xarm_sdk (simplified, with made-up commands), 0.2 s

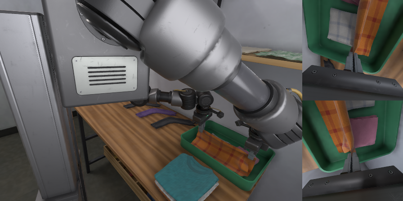R 638 -144 98, 21 6 -97, 91 35 22, 2. L 548 91 98, 21 8 -98, -91 -35 -22, 3. Base. Camera 16 -485 585, 34 85 -41, 94 -35 5
right.set_servo_cartesian([638.2, -143.8, 97.7, 167.1, 1.0, 110.7])
right.set_gripper_position(18)
left.set_servo_cartesian([547.9, 90.9, 97.9, -167.2, 0.1, -68.9])
left.set_gripper_position(20)
base.move(0.0, 0.0, 0.0)

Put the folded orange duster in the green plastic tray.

right.set_servo_cartesian([645.3, -140.8, 90.5, 166.1, 1.2, 110.7])
right.set_gripper_position(0)
left.set_servo_cartesian([555.0, 93.9, 90.6, -166.2, -0.1, -68.9])
left.set_gripper_position(0)
